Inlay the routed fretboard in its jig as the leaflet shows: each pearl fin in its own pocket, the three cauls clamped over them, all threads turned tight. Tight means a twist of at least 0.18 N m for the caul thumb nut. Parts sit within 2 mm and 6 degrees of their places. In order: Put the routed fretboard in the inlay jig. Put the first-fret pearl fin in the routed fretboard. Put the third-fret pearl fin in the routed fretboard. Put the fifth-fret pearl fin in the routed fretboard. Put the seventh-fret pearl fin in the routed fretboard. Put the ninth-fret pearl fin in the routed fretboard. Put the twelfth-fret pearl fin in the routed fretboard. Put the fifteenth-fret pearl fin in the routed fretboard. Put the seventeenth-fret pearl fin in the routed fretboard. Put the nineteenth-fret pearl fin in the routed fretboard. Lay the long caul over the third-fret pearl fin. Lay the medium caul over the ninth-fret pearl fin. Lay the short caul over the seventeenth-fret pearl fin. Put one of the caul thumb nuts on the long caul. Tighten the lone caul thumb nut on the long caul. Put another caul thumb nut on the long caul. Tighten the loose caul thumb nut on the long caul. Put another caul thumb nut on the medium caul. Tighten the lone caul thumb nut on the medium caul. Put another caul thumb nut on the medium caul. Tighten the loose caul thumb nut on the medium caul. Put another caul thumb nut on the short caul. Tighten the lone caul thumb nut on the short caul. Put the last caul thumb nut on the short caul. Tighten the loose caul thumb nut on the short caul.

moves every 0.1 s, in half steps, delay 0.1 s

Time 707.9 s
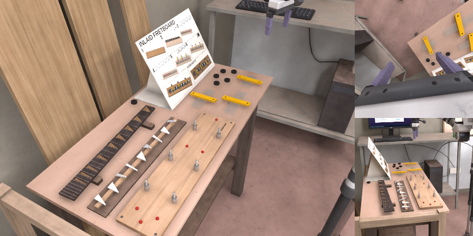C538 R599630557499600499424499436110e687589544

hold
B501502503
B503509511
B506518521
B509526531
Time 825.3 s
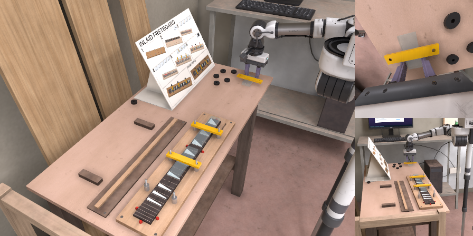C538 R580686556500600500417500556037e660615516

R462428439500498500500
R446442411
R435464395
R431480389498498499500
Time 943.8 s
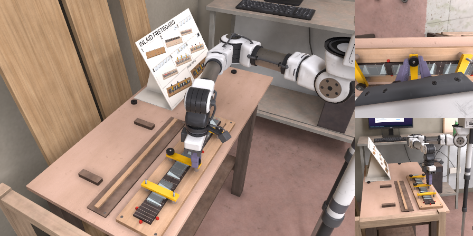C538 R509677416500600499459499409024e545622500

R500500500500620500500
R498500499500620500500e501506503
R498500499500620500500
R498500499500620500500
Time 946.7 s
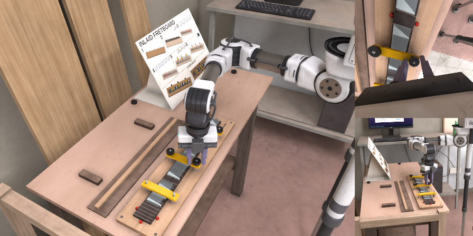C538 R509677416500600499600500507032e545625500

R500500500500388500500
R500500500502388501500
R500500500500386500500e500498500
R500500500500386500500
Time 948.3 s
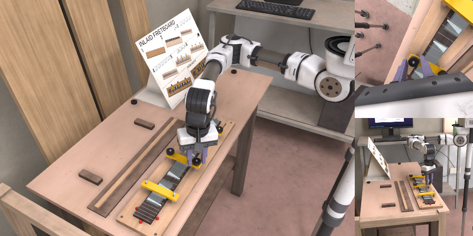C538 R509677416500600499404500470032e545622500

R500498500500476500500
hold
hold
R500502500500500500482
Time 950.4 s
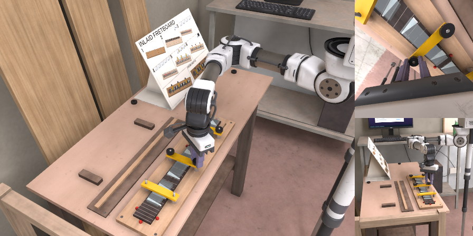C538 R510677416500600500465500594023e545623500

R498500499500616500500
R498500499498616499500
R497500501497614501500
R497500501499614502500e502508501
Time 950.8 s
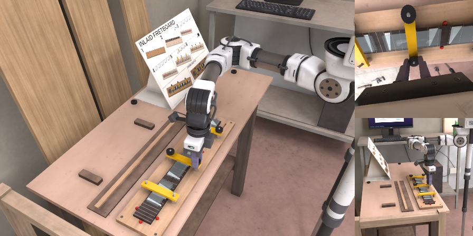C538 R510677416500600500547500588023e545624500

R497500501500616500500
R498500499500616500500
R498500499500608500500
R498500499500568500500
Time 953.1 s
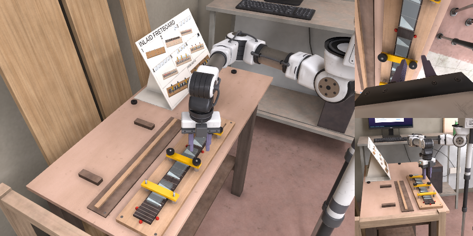C538 R513668427500600499600500502039e553622508

R545498622501480498500
R545500622501478498500e626484561
R545500622501478498500
R545500622500480500500
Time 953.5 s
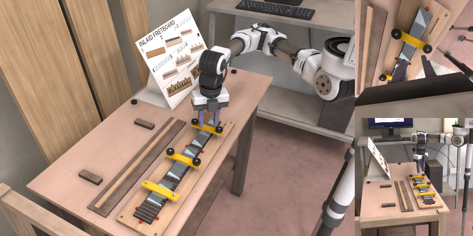C538 R522667453500600499598501518039e578620524

R545500622500480500500
R545500622503478499500
R545500622503478499500
R545500622500480500500
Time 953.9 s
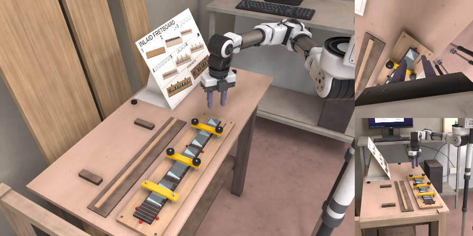C538 R531667480500600499595501533039e606621530

R545500622500480500500
R545500622503478499500e587478488
R543500622503478499500
R542498623500480500500
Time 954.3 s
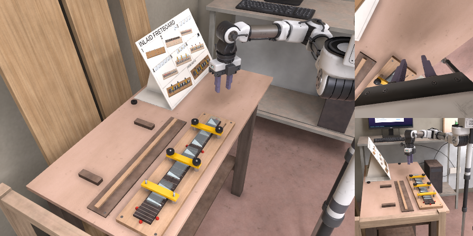C538 R541667507500600499588501547039e628621529

R544500624500480500500
R544500624502478501500
R545500622503478499500
R545502622503478499500
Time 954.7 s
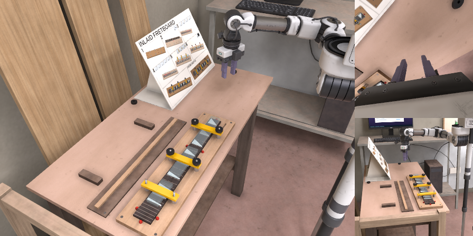C538 R550667535499600499580501560039e640620526

R543510622502478501500e508506497
R542522619502480501500e497512501
R536546606500480500500e493524501
R527564587502478501500
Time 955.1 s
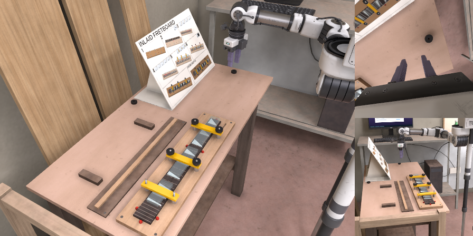C538 R559670561499600499570501572039e642621525

R514564551503482499500
R503552519503488499500
R498526504
R498510499
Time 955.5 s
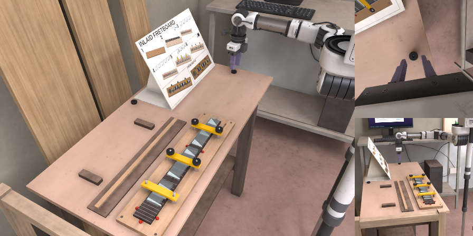C538 R563682573500600499560501580039e640626526

hold
hold
hold
hold
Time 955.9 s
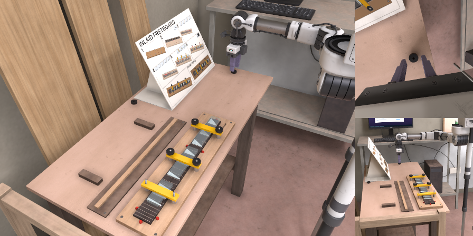C538 R563683573499600500560500580039e640627526

R498510499
R499520497
R499526497
R500524500
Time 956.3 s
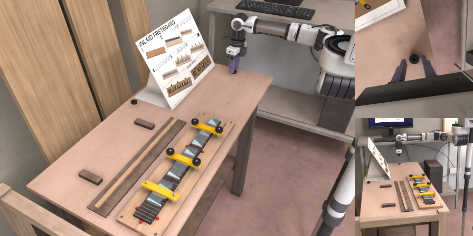C538 R563686573499600500560500580039e640628525

R500514500
hold
R500500500
hold
R500500500500500500461
hold
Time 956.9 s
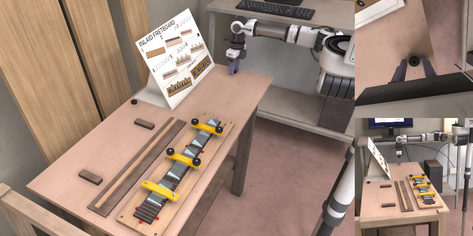C538 R563689573499600500560500580039e640629525

hold
hold
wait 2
R500498500500498500500
R498482499500488500500
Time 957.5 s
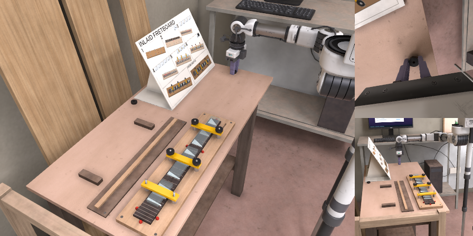C538 R563689573499600500560500580023e640629525

R496460494500476500500
R482436469500452500500
R469426440498430499500
R453438414498420499500
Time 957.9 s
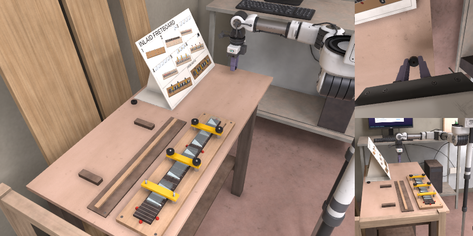C538 R561681570499600500543500590023e641625526

R444460395498418499500
R439478386500418500500e480496507
R438490383500420500500e470502509
R437496385498420499500e456504512
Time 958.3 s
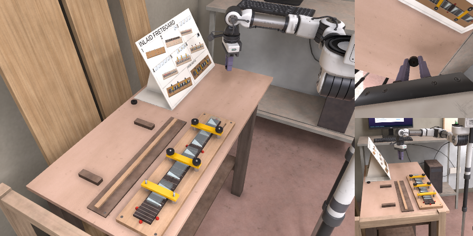C538 R550670549499600500483500599023e638620527

R437498385498418499500
R438502383498418499500
R438502383500420500500
R437500385500420500500
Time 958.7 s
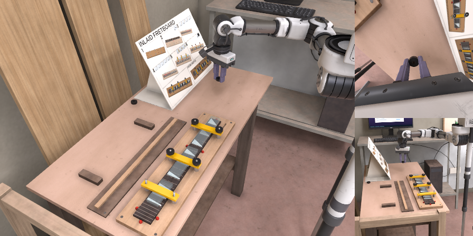C538 R537670523500600500429500570023e627620529

R439500386498420499500
R439500386498420499500e408506503
R437500385499420502500
R437500385499420502500
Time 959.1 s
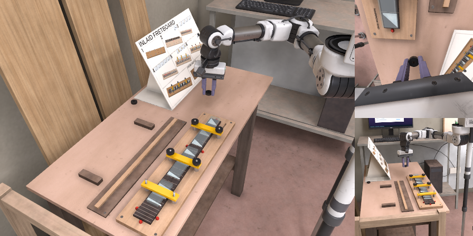C538 R524670498500600500401500517023e608620530

R437500385500418500500
R437500385500418500500
R436500387500420500500
R438500388498420499500e386502455
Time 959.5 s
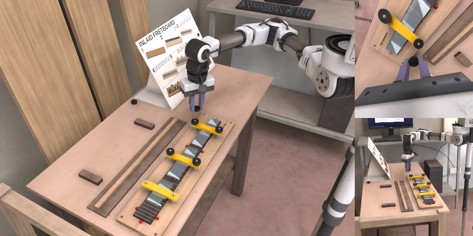C538 R511670473500600500410500457023e584619526

R439500386498420499500e388504447
R437500385499420502500e391500438
R437498385499420502500e396496427
R437500385500418500500e403500421
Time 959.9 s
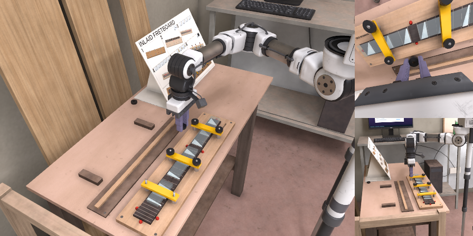C538 R498670448500600500451500413023e559618513

R437500385499418502500
R437500385499420502500
R437498385499420502500
R438498388499418502500
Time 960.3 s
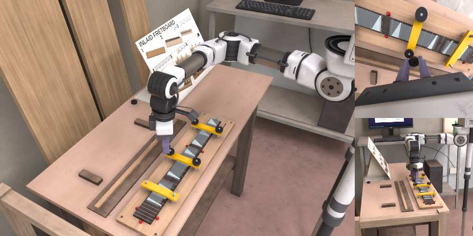C538 R485670422501600500509500400023e540618494

R442500398499422502500
R459504427499438502500
R474508457499458502500
R486508481499478502500
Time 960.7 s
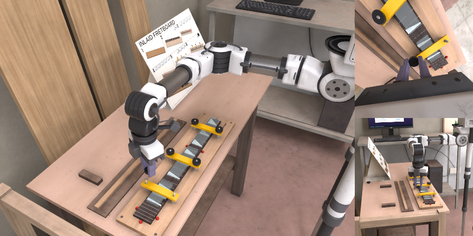C538 R474670400501600500561499421023e528617473

R494504493500490500500
hold
hold
hold
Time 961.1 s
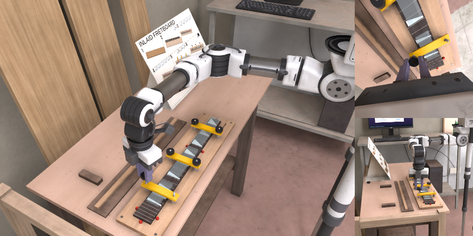C538 R472671398500600499569499428023e527617470

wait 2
R500508500
R502514501
R502516501
R500516500
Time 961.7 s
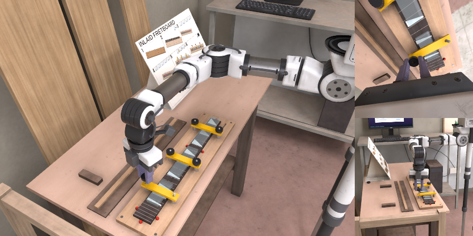C538 R472673398500600500569499428023e527618470

R498518499
R498518499500508500500
R500512500500550500500
R500504500499594502500e501508503
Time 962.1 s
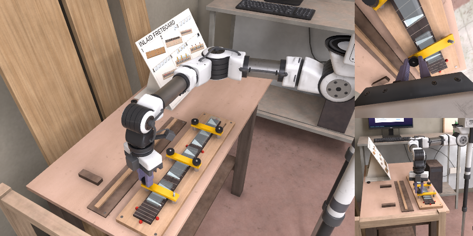C538 R472677398501600499564499423023e527620470

R500504500499614502500
R500504500500620500500
R500504500500622500500
R500504500500622500500e499510497
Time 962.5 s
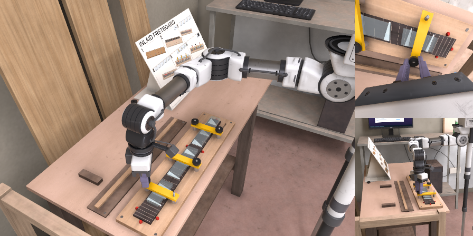C538 R472677398500600500485500401023e527620470

R500504500498620499500
R500504500497620501500
R500504500500622500500
R501504498500622500500
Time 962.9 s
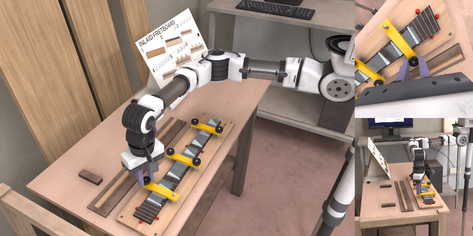C538 R472677398500600500414500449023e527621470

R501504498499620502500
R500504500499620502500
R500504500499622502500e500512500
R498504499497622501500
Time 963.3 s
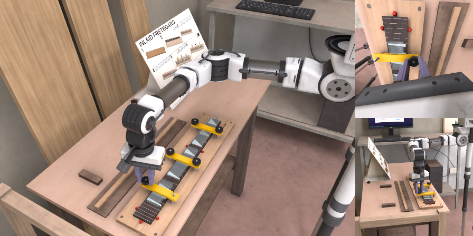C538 R472677398500600500407500536023e527622470

R498502499497620501500
R498502499500620500500
R498502499500622500500
R498502499499620502500
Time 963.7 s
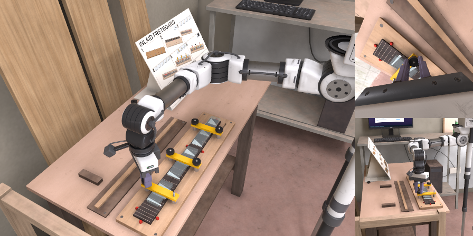C538 R472677398500600500470500595023e527623470

R498502499499620502500e502514501
R498502499499620502500
R498502499499620502500
R498502499497620501500
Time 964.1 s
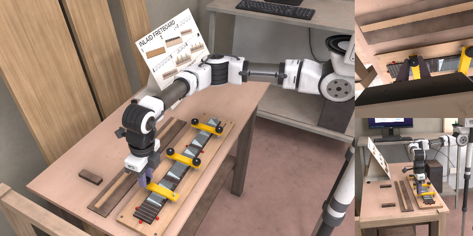C538 R472677398500600500555500583023e527625470

R498502499497620501500
R498502499499620502500
R498502499499620502500
R498502499499612502500e501516498
